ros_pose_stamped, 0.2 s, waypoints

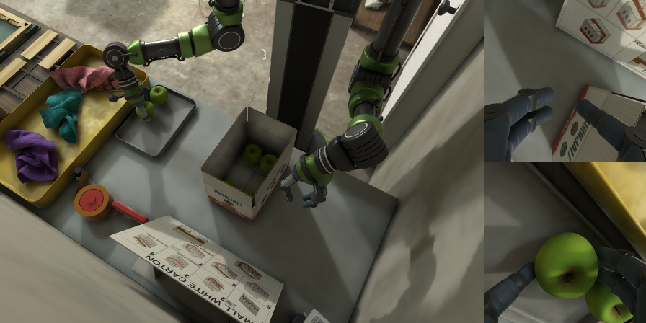R 313 -470 51, -13 0 -99, -76 -65 10, 59, tips 0 -38 145, 12 39 147, -12 37 147. L 521 137 251, 29 -8 -95, 21 -97 14, 23, tips 0 21 145, 12 -20 147, -12 -20 147. Base. Camera 838 112 1062, -40 -16 -90, -36 93 -1
right_pose: {position: {x: 0.3128, y: -0.4704, z: 0.0514}, orientation: {x: 0.906, y: -0.419, z: -0.057, w: 0.028}}
right_gripper: {position: 0.0588}
right_thumb: {thumb_x: 0.0000, thumb_y: -0.0375, thumb_z: 0.1452}
right_index: {index_x: 0.0115, index_y: 0.0394, index_z: 0.1469}
right_middle: {middle_x: -0.0115, middle_y: 0.0373, middle_z: 0.1467}
left_pose: {position: {x: 0.5212, y: 0.1368, z: 0.2507}, orientation: {x: 0.982, y: 0.115, z: 0.140, w: 0.056}}
left_gripper: {position: 0.0233}
left_thumb: {thumb_x: 0.0000, thumb_y: 0.0206, thumb_z: 0.1453}
left_index: {index_x: 0.0115, index_y: -0.0197, index_z: 0.1468}
left_middle: {middle_x: -0.0115, middle_y: -0.0199, middle_z: 0.1468}
base: {forward: 0.0000, left: 0.0000, turn_left: 0.000}

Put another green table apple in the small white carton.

right_pose: {position: {x: 0.3141, y: -0.4668, z: 0.0876}, orientation: {x: 0.908, y: -0.415, z: -0.058, w: 0.028}}
right_gripper: {position: 0.0439}
right_thumb: {thumb_x: 0.0000, thumb_y: -0.0261, thumb_z: 0.1434}
right_index: {index_x: 0.0115, index_y: 0.0295, index_z: 0.1459}
right_middle: {middle_x: -0.0115, middle_y: 0.0277, middle_z: 0.1458}
left_pose: {position: {x: 0.5211, y: 0.1371, z: 0.2508}, orientation: {x: 0.982, y: 0.115, z: 0.140, w: 0.057}}
left_gripper: {position: 0.0234}
left_thumb: {thumb_x: 0.0000, thumb_y: 0.0209, thumb_z: 0.1454}
left_index: {index_x: 0.0115, index_y: -0.0193, index_z: 0.1460}
left_middle: {middle_x: -0.0115, middle_y: -0.0203, middle_z: 0.1469}
base: {forward: -0.0001, left: -0.0001, turn_left: 0.000}
